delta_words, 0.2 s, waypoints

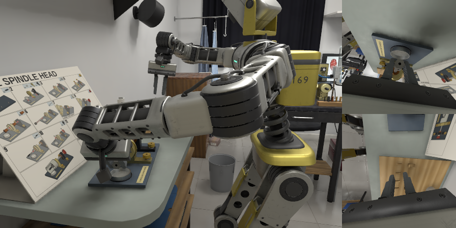R -53 179 1029, -15 99 2, -98 -14 -10, 23. L -154 307 626, 6 75 66, -100 1 8, 25. Base. Camera 1229, -1 26 97, 100 2 0

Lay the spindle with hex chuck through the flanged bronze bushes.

R right 0 L right 2 up 1 away 24 tipaway 0 close 24 B500500500
